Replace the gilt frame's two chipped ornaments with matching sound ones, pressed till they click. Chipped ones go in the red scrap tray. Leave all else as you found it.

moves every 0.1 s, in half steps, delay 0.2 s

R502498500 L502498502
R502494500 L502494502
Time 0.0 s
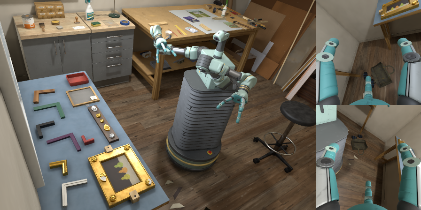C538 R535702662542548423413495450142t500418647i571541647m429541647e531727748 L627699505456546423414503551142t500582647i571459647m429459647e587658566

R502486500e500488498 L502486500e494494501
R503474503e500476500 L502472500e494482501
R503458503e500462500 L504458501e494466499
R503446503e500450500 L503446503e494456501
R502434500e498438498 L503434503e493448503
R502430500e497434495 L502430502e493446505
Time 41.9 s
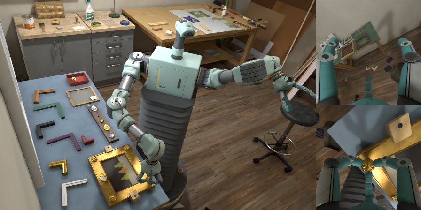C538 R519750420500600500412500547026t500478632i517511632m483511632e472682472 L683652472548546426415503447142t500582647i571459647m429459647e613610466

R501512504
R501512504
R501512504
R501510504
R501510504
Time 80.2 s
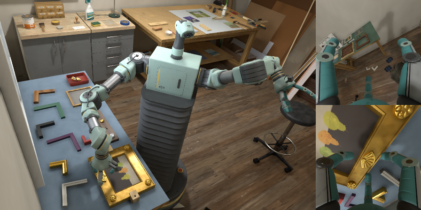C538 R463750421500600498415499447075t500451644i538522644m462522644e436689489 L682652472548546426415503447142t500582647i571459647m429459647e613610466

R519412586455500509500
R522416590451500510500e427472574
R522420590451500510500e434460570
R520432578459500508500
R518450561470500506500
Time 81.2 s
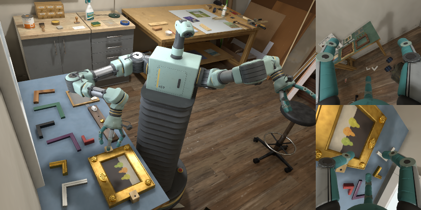C538 R467722445491587451417466456075t500454647i539523647m461523646e413678510 L682652472548546426415503447142t500582647i571459647m429459647e613610465

hold
hold
hold
hold
hold
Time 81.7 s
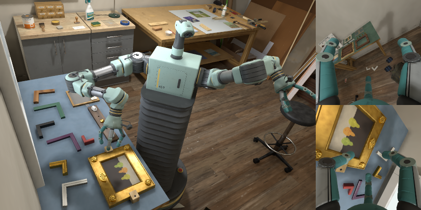C538 R467722445491587451417466456075t500454647i539523647m461523646e413678510 L682652472548546426415503447142t500582647i571459647m429459647e613610465

hold
hold
hold
hold
hold
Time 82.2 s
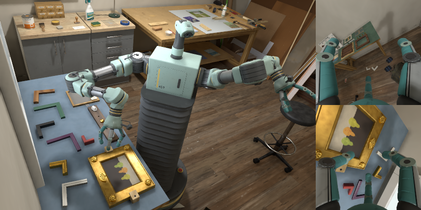C538 R467722445491587451417466456075t500454647i539523647m461523646e413678510 L682652472548546426415503447142t500582647i571459647m429459647e613610465

done
